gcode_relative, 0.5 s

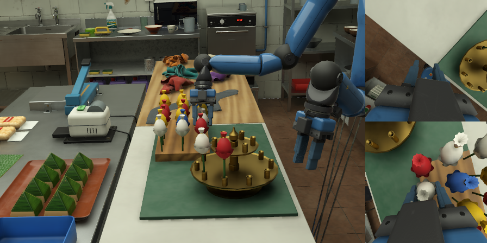R 585 -62 129, 5 43 -90, 99 -10 0, 47. L 333 502 218, 21 12 -97, 50 -87 0, 38. Base. Camera 605 1625 738, 3 -94 -34, -100 -2 -4

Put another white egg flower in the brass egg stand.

T1 G91 G1 X-1.6 Y2.4 Z47.7 A0.0 B0.0 C0.0 S40.9
